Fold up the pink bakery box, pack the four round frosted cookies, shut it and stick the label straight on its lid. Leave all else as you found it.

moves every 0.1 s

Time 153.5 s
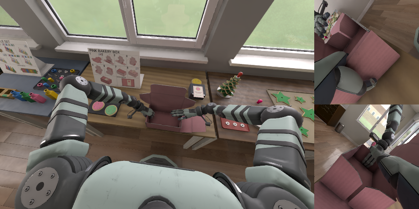C558 R539664323458590486409460515025t548586563i522620582m503629586r485622582e600578286 L481679333501600500401501516005t514469603i518451604m504450604r490442601e421574315 E507558

R533477495505502490500t499501499
R539483494506502488500
R541486494506502487500r500499500
R541487494506503487500r500502497
R540487494506503488500
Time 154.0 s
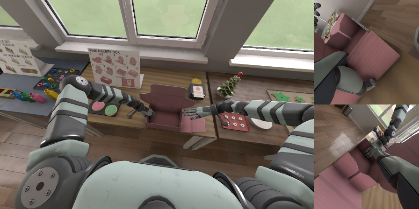C558 R560655321478598498404479516025t547587562i522620582m503629586r486618587e609560277 L481679333501600500401501516005t514469603i518451604m504450604r490442601e421574315 E507558

R529491495504501491500
R513496498502500495500
Rr499503496
hold
hold
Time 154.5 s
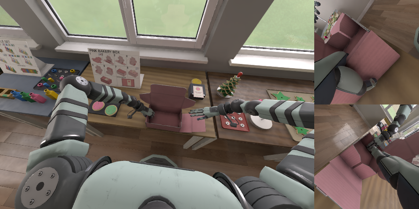C558 R568653320487599502402486516025t547587562i522620582m503629586r485619585e610555273 L481679333501600500401501516005t514469603i518451604m504450604r490442601e421574315 E507558

hold
hold
R500500498
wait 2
R499499499r500504496
Rt505498501
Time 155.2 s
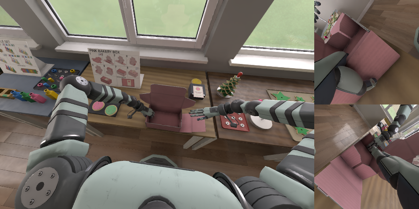C558 R568653320487599502402486516025t547587562i522620582m503629586r485620584e610555273 L481679333501600500401501516005t514469603i518451604m504450604r490442601e421574315 E507558

Rt521480509i499497503m500497502
Rt524452523i497493506m500492504r501499501
Rt504425532i496491507m500487504r503493505
Rt466412525m500489502r504492505
Rt447425507m500494500r503492503
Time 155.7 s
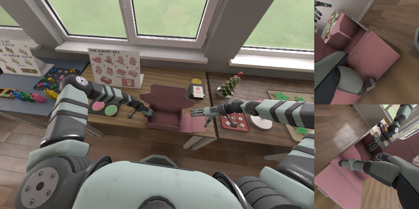C558 R568653320487599502402486516081t560516596i519612589m503615591r488616586e610555273 L481679333501600500401501516005t514469603i518451604m504450604r490442601e421574315 E507558

Rt454455494m500495500
Rt474478490r501497501
Rt493491494
Rt497496496
R502500499t497499498
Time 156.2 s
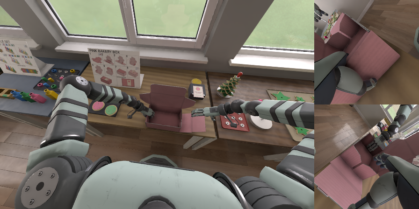C558 R568653320487599502402486516081t515469590i518611589m503610591r490611588e610555273 L481679333501600500401501516005t514469603i518451604m504450604r490442601e421574315 E507558

R517505496499500499500t498499499
R532510493499500497500
R540513491500501496500
R541513491500500496500
R540512491499500496500
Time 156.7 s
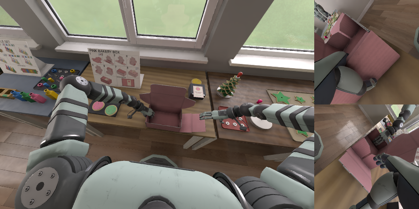C558 R584658317491600501402491516081t513469589i518611589m503610591r490611588e612557270 L481679333500600500401500516005t513469603i518451604m504450604r490442601e421574315 E507558

R538513491499500496500
R530520493
R520527495 Lt502494498i499503499
R508527498
R500522499501500501500
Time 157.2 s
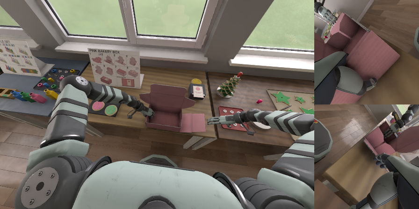C558 R598670313495600500401495516081t513468589i518611589m503610591r490611588e613567271 L481679333500600500401500516005t514469603i517451604m504450604r490442601e421574315 E507558

R497512500
hold
hold
hold
hold
R491503501500500501500
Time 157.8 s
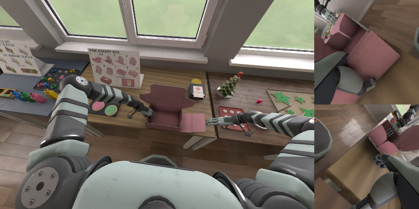C558 R598673314494600501402493516081t513468589i518611589m503610591r490611588e613570272 L481679333500600500401500516005t514469603i517451604m504450604r490442601e421574315 E507558

R483505503500500503500t500502501i499498502m500498501r500498502
R480494503501500508500t500505504i499494505m500495504r500494504
R481482502502500512500t500508507i500491507m500492507r500491507
R481479502503500515500t500510508i500489508m500490508r500490508
R481481502503500516500t500508506i500489508m500489508r500489508
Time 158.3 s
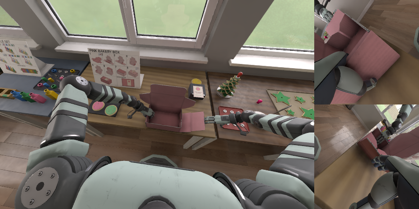C558 R588669315477597504404477516081t513476595i518602596m503603598r490602595e614572270 L481679333500600500401500516005t514469603i517451604m504450604r490442601e421574315 E507558

R481484502503500516500t500506504i500489507m500488507r500489507
R480486502502500515500t500504502i500489506m500489505r500489505
R479488503502500515500t500505503m500489503r500494503
R478489503503500516500t500506503i500494502m500495501r500495501
R475491503503500516500t500508503i500496501m500496500r500495500
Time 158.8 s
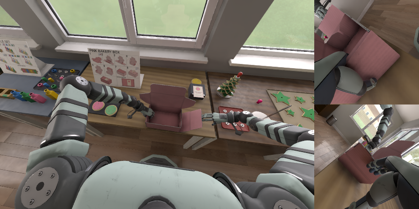C558 R576661317450586508415449514081t513485601i517588605m503586605r490589602e616581265 L481679333501600500401501516005t514469603i517451604m504450604r490442601e421575315 E507558

R471493504503500514500t500507503i500497501
R468496505502500511500m500499500
R467497505501500508500i500498500
R466498505501500506500t500503501
R466498505501500505500t500503501i500501500e494511505 Lt500494498
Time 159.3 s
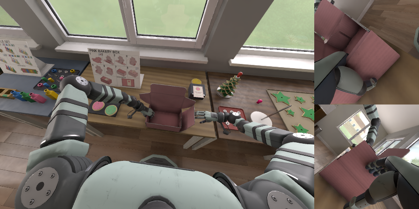C558 R559659320434574511427433512079t513492604i517584605m503584605r490585602e613590267 L481679333501600500401501516005t514469603i517451604m504450604r490442601e421575315 E507558

R467500505501500505500i500501500e493510507
R467501504501500503500e491510510
R466502505
R466503506500500499500
R466504506499500495500
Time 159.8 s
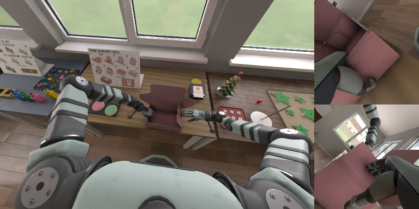C558 R542659323431571511430430512076t513494605i517584605m504582605r490585602e609593272 L481679333500600500401500516005t513469602i517451604m504450604r490442601e421575315 E507558

R467504505499500491500i500498500m500499500r499498500
R477504503498500488500t500504500i500495500m500496500r499495500
R489504501498501485500r500495500
R495503501498501484500i500496500r500496500
R496503500497500485500t500503499i500498500
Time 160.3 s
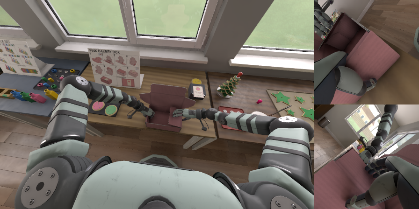C558 R532662325448585509416447514069t513498605i517580605m504580605r489580602e606584280 L481679333500600500401500516005t513469602i517451604m504450604r490442601e421575315 E507558

R498502500498500490500t500505500i500497500m500497500
Rt500513501i500492501m500495500
Rt499500500i501500500m500499500
Rt499498500i500501500
Rt500496499
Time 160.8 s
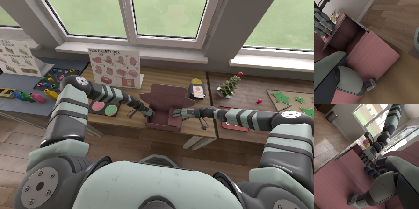C558 R532662325456589507412455515063t513502605i518578606m504578605r489579602e605580281 L481679333500600500401500516005t513469602i517451604m504450604r490442601e421574315 E507558

Ri500501500m499501501
Rt500499500
R499502500499500497500t500503500i500497500m500498500r500497500
R498505500499500492500t500507501i500497500
R497506500498500488500t500516500i500492500m500495499
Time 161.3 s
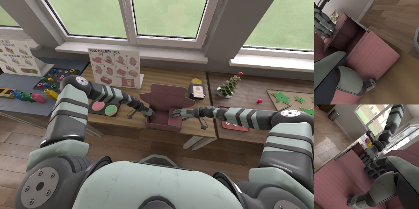C558 R532664325460592507410460515062t513502605i518577605m503578605r489577602e604579283 L481679333500600500401500516005t513469602i517451604m504450604r490442601e421574315 E507558

R497506499498500487500t501524498i500487500m500492499r500495500
R498507499498500488500t501519498i500490500m500493500
R498507500498500490500t501520497i500489499m500492500r500495500e491495509 Li501502500
R497508500498500490500t501516498r500494500e490498509
R496509499498500490500 Le498507499
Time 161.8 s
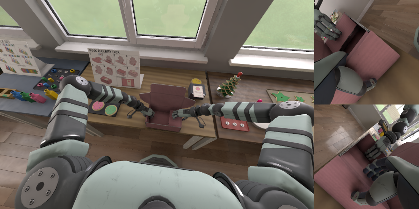C558 R533667325481598503403481517044t513513604i518568605m503570605r489570602e600574288 L481680334500600500401500516006t513469602i518451605m503450604r490442601e421575316 E507558

R497510499499500492500 L498505499
R498511499499500495500t501515498i499495500
R499511499498500496500t501515498i499494500m500498500
R499512499498499497500t502515498
R498512499499499497500t502519496i500488498m500492499r500497500 Lt501493498
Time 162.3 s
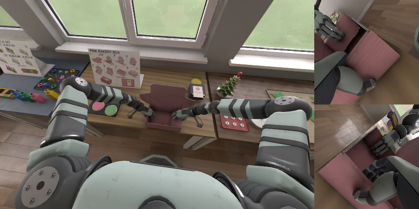C558 R533670325493600501402492517036t512517603i517565605m503566605r489567602e596572291 L481680334500600500401500516006t513469602i518451605m504450604r490442601e420576316 E507558

R498512499499500497500t502515498i500491499m500494500r500494500
R499512499499500498500t502521495i500489498m500493499
R499512499499500498500
R499512499t502523493i500489497m500494498r500496500 Li500503499
R498512498500500499500t502522494i499490497m500495499r500496500
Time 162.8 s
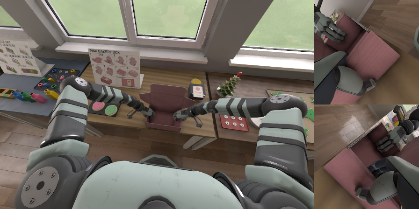C558 R535673325499600500401499517019t513525601i518555604m503557603r489561602e594572293 L481680334500600500401500516005t514469602i518451605m504450604r490442601e420576316 E507558

R498512498t502519495i499492498
R500512498t502515497i499494499m500499500r500498500
R502512498t503522493i500490497m500497499
R502511498499500502500t503523492i500489497m500496499
R502510498499500503500i500488496 Lt502494498
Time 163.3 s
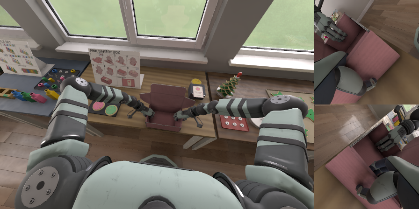C558 R536673325498600501401498517018t513527601i518557604m503558604r489558602e595572292 L481680334501600500401501516005t514469602i518451605m503450604r490442601e421576316 E507558

R502509498499500503500r500495499
R502508498500500503500
R502507498500500503500
R502507498
R501507498
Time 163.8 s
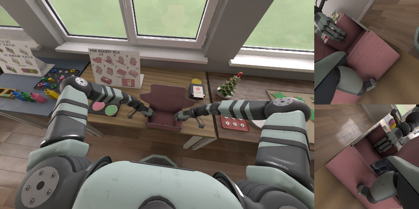C558 R537673325493600501402493516016t513529601i518558604m503558604r489558602e597573290 L481679334501600500401500516005t514469602i518451605m504450604r490442601e421576316 E507558

hold
hold
R501505498500500502500
R502503498500500503500
R502501498500500504500
R501500498500500504500
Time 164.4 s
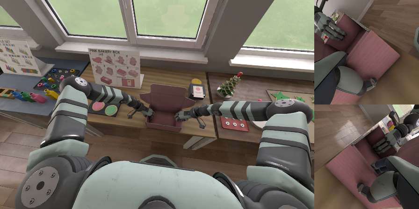C558 R537672324490599501402490516015t513531600i518558604m503559605r489558603e599573289 L481679333501600500401501516005t514469602i518451605m504450604r490442601e421576315 E507558

R500500498t503520492i499481494m501488497r501493498
hold
Rt503519492r501494498
Rt503519492i500485495m500492497r500496499
Rt503519491i500486495m500493497
Rm500493498
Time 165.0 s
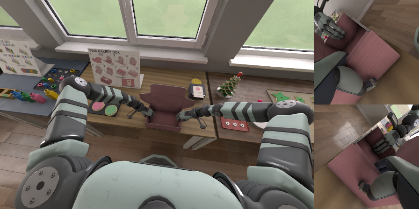C558 R538672324488599502402488516004t513535600i518551604m504552604r490553601e599574288 L481679333500600500401500516006t514469602i518451605m504450604r490442601e420576315 E507558

Rt503516493i499488496m500494498
R497505499500500498500t502512496i499491497m500495499
R497510499499500495500t502509497i499493497m500497498r500499500
R497515499499500494500t501507498i500495498m500498499 Li499503499
R498519499499500494500t501505499
R498523499498500494500t501504499i500497499m500499500
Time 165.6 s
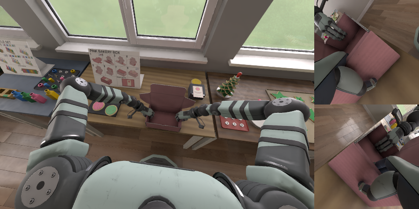C558 R537674325495600502401495516004t513534600i518551604m503551603r490552601e597573291 L481680334500600500401500516006t514469602i518451604m504450604r490442601e421576316 E507558

R500527499498501495500t501503501
R501524498498500497500t501504500
R503519497499500499500t501504500i500499500
R504517497
R504518497t500504499
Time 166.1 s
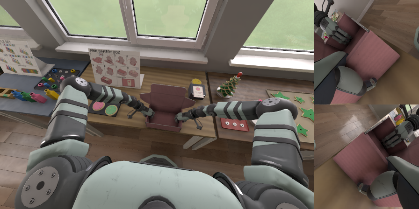C558 R538680325499600501401499516006t513532602i518550603m503551603r490552601e594577293 L481680334501600500401501516006t514469602i517451604m503450604r490442601e421576316 E507558

R505518496m500500501
R505516496
R503510497t500504499
R501503497
R500502497t501505499i500498500m500499500
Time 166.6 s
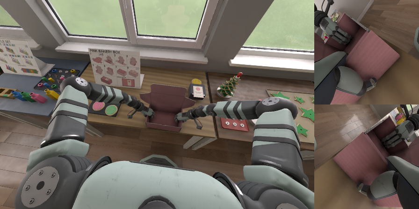C558 R538679324500600500401500517007t513532602i518551604m503551605r490552601e594576293 L481679334501600500401501516005t514469602i517451604m504450604r490442601e421576316 E507558

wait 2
Ri500497499m500498499
hold
L498506498
L498508498
L497512499
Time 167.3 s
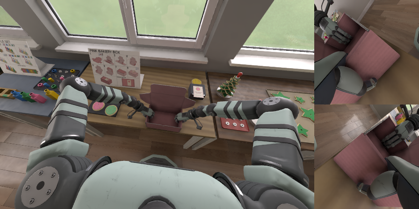C558 R538679324500600500401500517006t513532602i518551604m503551604r490552601e594576293 L481680334501600500401501516005t514469602i517451604m504451604r490442601e421576315 E507558

L495516499
L494519499t499494499
L493521499
hold
L493519499
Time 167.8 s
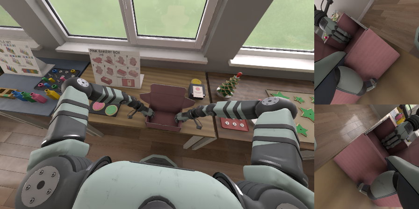C557 R538680325500600500401500517006t513532602i518551604m503551604r490552601e593576294 L481681335501600501401501517005t514470603i517452604m504451604r490442601e421577316 E507558

L495511498
L497503498
L499502498
Li500503499
Lt500493498
hold
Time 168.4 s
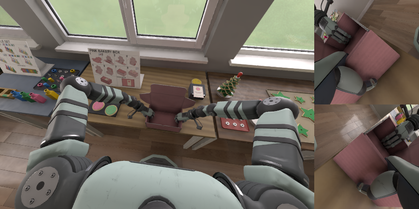C558 R538679324500600500401500517006t513532602i518551604m503551604r490552601e594575292 L481680333500600500401500516006t513469603i517451604m504451604r490442601e421575315 E507558

hold
R500499498 L499499498
R499495498 L499495498
R498489499 L500489499i500504499m500502499
R498483499 L501484499m500503499
R497481498i499496499 L502482498t501493498
